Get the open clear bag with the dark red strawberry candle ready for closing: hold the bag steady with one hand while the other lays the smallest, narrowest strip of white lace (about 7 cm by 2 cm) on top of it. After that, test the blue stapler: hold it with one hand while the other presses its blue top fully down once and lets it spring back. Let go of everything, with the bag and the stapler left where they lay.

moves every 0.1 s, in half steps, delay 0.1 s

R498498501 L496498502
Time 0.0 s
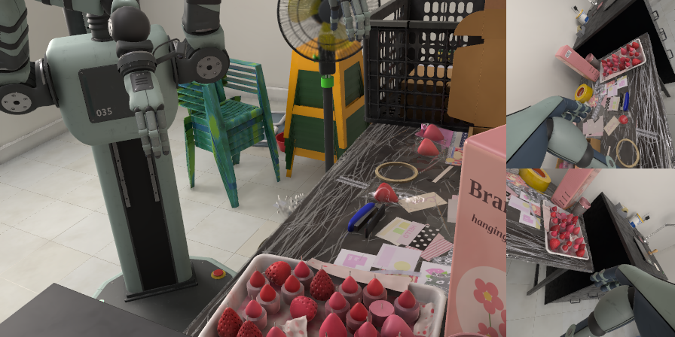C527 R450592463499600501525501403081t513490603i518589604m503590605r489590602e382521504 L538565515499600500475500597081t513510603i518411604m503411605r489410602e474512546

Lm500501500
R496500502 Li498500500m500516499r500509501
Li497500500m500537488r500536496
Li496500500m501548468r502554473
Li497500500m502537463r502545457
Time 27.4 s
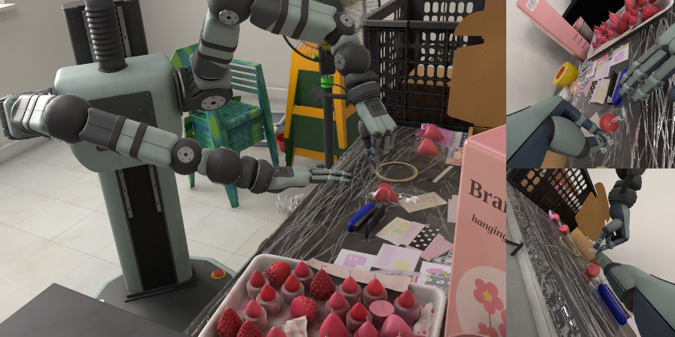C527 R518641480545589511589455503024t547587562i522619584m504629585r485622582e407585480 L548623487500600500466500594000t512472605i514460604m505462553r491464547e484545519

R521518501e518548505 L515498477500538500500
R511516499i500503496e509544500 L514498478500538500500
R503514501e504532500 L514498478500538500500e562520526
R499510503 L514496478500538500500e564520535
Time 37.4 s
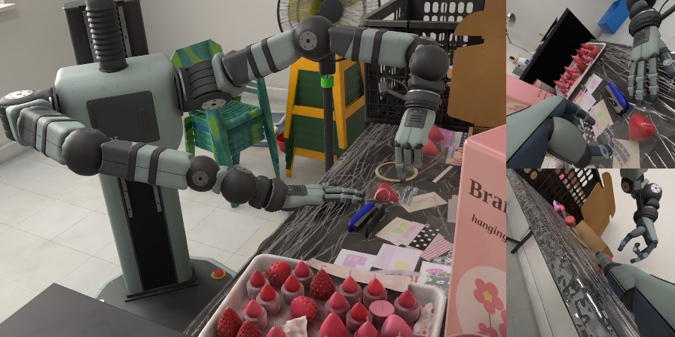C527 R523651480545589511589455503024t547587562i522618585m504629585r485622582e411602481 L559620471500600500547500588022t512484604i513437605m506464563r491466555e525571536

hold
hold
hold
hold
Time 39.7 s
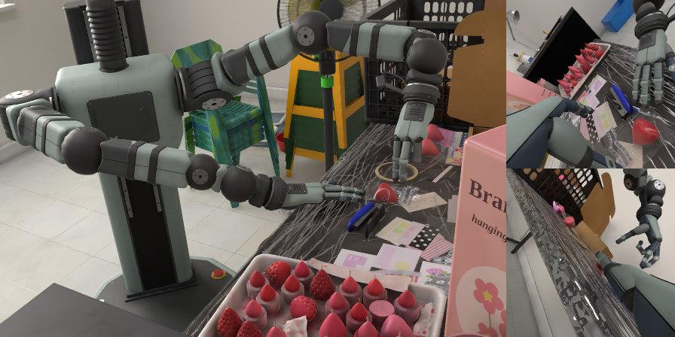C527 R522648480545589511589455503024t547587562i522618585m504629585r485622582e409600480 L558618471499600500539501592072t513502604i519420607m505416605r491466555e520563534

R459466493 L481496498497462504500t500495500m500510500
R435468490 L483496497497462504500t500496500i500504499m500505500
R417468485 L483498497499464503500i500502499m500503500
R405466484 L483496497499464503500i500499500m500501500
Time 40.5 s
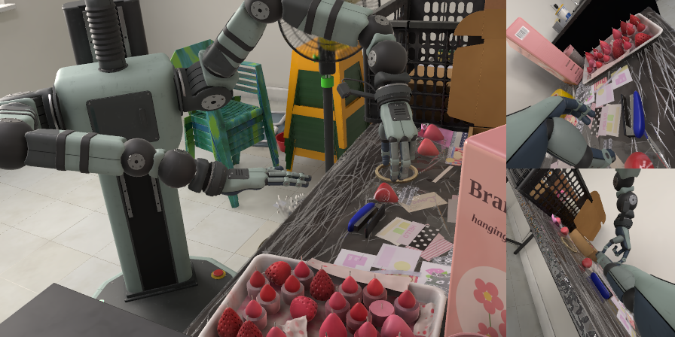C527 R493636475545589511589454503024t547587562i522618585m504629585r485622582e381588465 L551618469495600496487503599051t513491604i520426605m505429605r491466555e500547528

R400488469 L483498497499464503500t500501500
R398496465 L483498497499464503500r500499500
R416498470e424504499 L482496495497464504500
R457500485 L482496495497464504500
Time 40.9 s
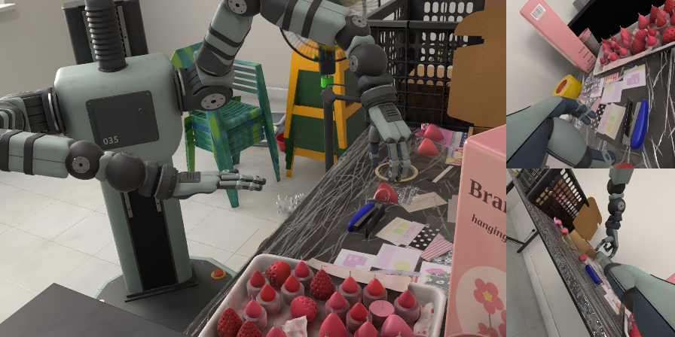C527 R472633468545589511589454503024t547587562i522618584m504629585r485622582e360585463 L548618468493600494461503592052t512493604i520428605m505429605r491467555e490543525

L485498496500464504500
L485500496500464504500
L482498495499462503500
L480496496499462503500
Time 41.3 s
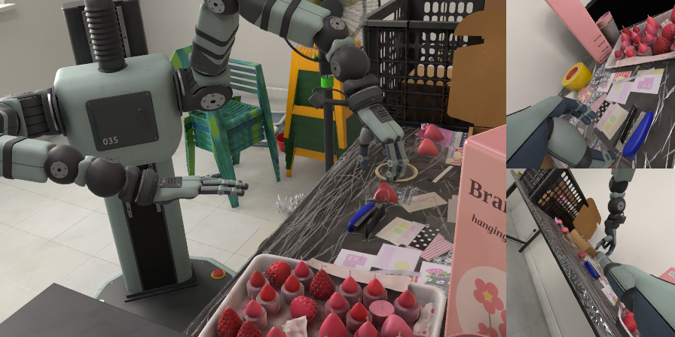C527 R467633466545589511589455503024t547587562i522618584m504629585r485622582e355585463 L545618467492599491437502578052t512493604i520428605m505429605r491466555e481542522

L482500495499466503500
L485510496497468504500
L488524497499474503500e486506489
L493542499501484502500e501512484
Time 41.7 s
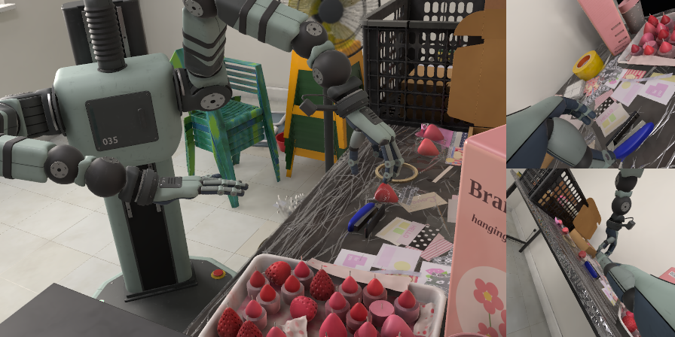C527 R467633466545589511589455503024t547587562i522619584m504629585r485622582e355585463 L541619465492599488419501559052t512493604i520428605m505429605r491466555e472542519

L496544500501492502500
L498528501
Ri500500499
hold
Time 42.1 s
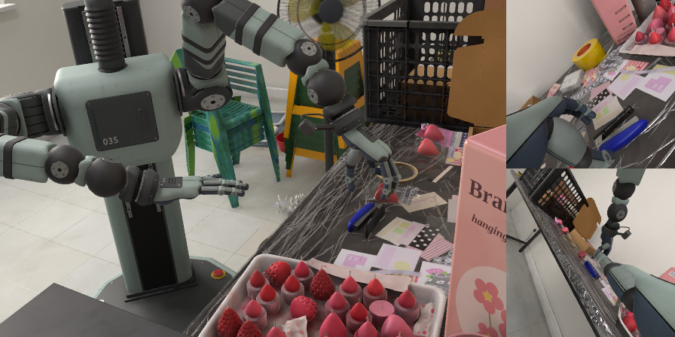C527 R467633466545589511589455503024t547587562i522619584m504629585r485622582e355585463 L541627465492599488415500552052t512493604i520428605m505429605r491466555e472544517

L497496504
Rt500500501i501503497m500499501
Rt500496505i502498501m500486511r500494506
Rt497490511i502488510m500439519r502462520
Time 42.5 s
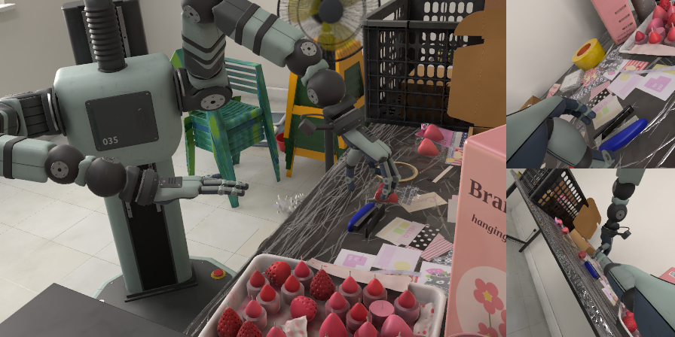C527 R467633466545589511589455503023t547587562i522617586m504629586r485622582e355585463 L540627465492599488415500552052t512493604i520428605m505429605r491466555e472544517

Rt490485514i502479515m500410491r505421506
Rt481485512m501423456r506418467
Rt480490508i501491505m500460453r505447449
Rt487495502i500497502
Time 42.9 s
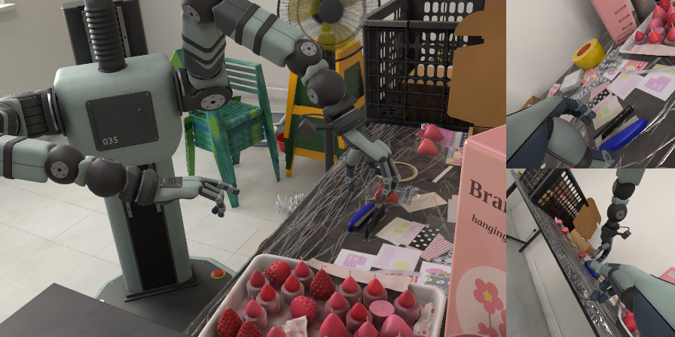C527 R467633466545589511589455503000t538572579i524599599m504535571r491535577e355585463 L540627465492599488415500552052t512493604i520428605m505429605r491466555e472544517

Rt493495497i500494503
Rt502494497m500501495r500501495
Rt501496499 L498508501
L498526501
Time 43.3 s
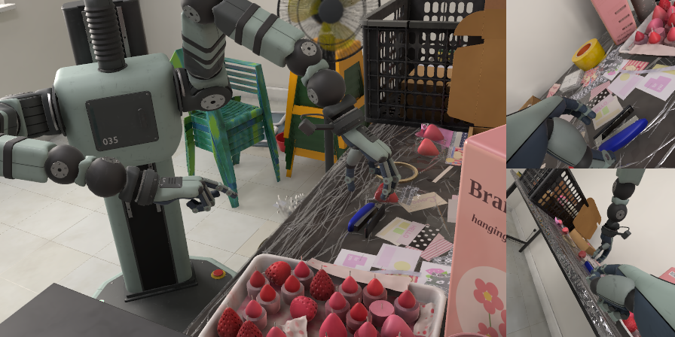C527 R467633466545589511589455503000t528569579i524594601m504533557r492531550e355585463 L540627465492599488415500552052t512493604i520428605m505429605r491466555e472544517

Rt501498500 L498538501
Rt499499500 L501540502
L501532502
L499526503
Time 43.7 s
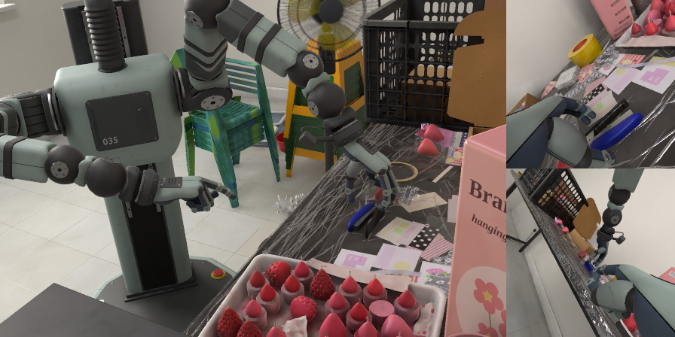C527 R467633466545589511589455503000t528566579i524592602m504534554r492532549e355585463 L541635465492599488415499552052t512493604i520428605m505429605r491466555e474547513

L496516502
L498508501
hold
hold
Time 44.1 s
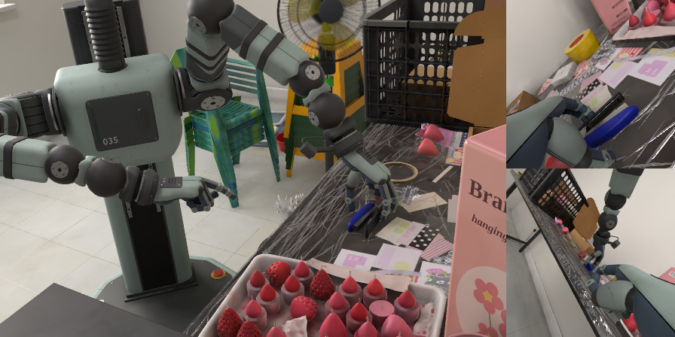C527 R467633466545589511589455503000t527566579i524592602m504534554r492532549e355585463 L540638465492599488415500552052t512493604i520428605m505429605r491466555e475548512

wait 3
L501496502
hold
L500498500
hold
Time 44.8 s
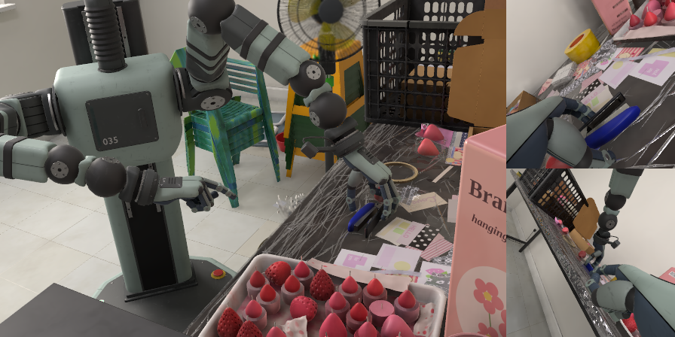C527 R467633466545589511589455503000t527566579i524592602m504534554r492532549e355585463 L541638465492599488415500553052t512493604i520428605m505429605r491466555e475548512

hold
L499498503t500499500i500501500m500501500
Lt500495500i500505500m500505500
hold
Lt500495500i500505500m500505500
Lt500496500i500505500m500505500
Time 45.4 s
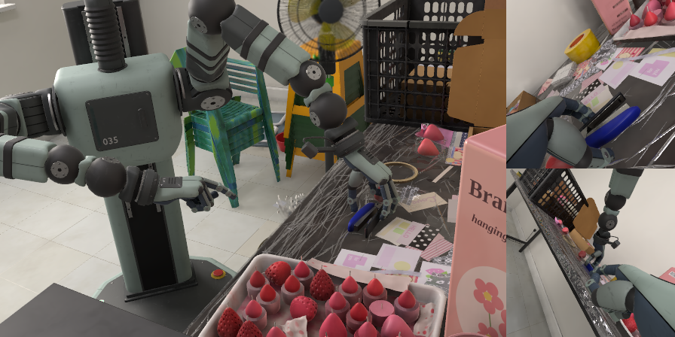C527 R467633466545589511589455503000t527566579i524592602m504534554r492532549e355585463 L541638465492599488415500552044t512489604i520433605m505433605r491466555e475548512

Lt500496500i500505500m500505500
Lt500496500i500505500m500505500
Lt500496500i500506500m500505500
Lt500496500i500505500m500505500
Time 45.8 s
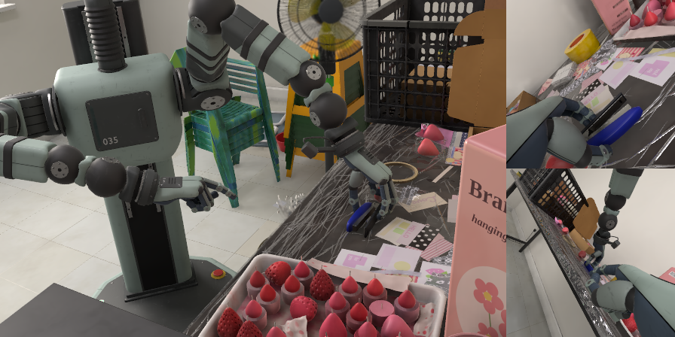C527 R467633466545589511589455503000t527566579i524592602m504534554r492532549e355585463 L541638465492599488415500552034t513485605i520438606m505438605r491466555e475548512

Lt500501500i500501500m500505500
Lt500495499i500502499m500502499
Lt501489498i499505499m500503498r500500498
Lt501483497i499507499m500505498
Lt501485497m500506498r500500497
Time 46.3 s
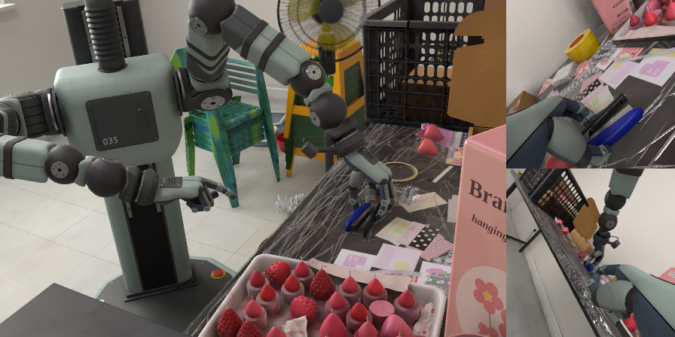C527 R467633466545589511589455503000t527566579i524592602m504534554r492532549e355585463 L541638465492599488415500552031t512484604i520440605m505440605r491466555e475548512

Lt501486497i500508498m500508498
Li500508498m500509498r500500498
Lr500500498
Lr500500498
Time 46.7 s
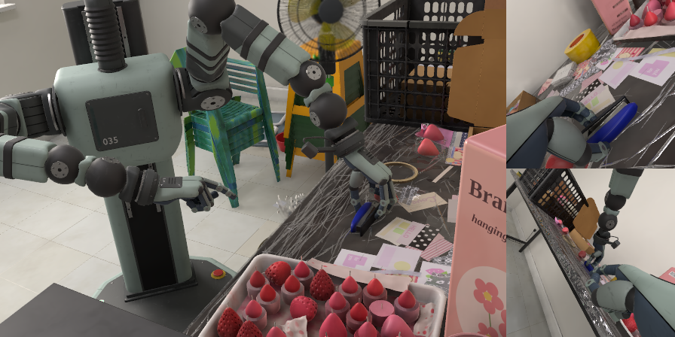C527 R467633466545589511589455503000t527566579i524592602m504534554r492532549e355585463 L541638465492599488415500552026t513480604i520442605m505441605r492466552e475548512

hold
Lr500500498
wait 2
Lt500486497r500499498e509498505
Le530484525
